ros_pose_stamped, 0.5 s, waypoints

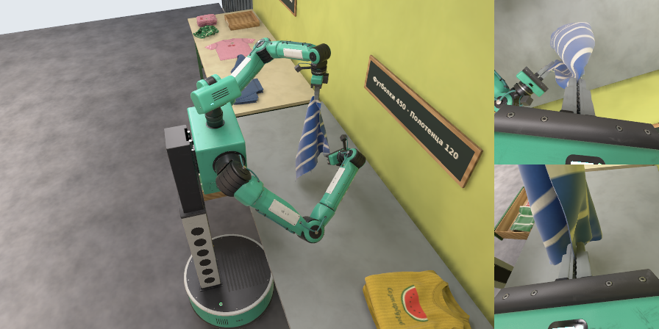R 575 -24 1129, -24 83 -51, 96 27 -1, 2. L 546 88 1401, 1 0 -100, 50 87 0, 2. Base. Camera -40 -1236 2297, 13 73 -68, 97 -23 -6
right_pose: {position: {x: 0.5749, y: -0.0243, z: 1.1295}, orientation: {x: -0.526, y: -0.692, z: -0.295, w: 0.397}}
right_gripper: {position: 0.0023}
left_pose: {position: {x: 0.5460, y: 0.0880, z: 1.4013}, orientation: {x: 0.257, y: 0.966, z: 0.001, w: 0.006}}
left_gripper: {position: 0.0019}
base: {forward: 0.0000, left: 0.0000, turn_left: 0.000}

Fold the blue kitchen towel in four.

right_pose: {position: {x: 0.5797, y: -0.0781, z: 1.1637}, orientation: {x: -0.581, y: -0.704, z: -0.256, w: 0.318}}
right_gripper: {position: 0.0052}
left_pose: {position: {x: 0.5597, y: 0.0994, z: 1.3935}, orientation: {x: 0.199, y: 0.980, z: 0.001, w: 0.007}}
left_gripper: {position: 0.0000}
base: {forward: 0.0003, left: -0.0003, turn_left: 0.000}
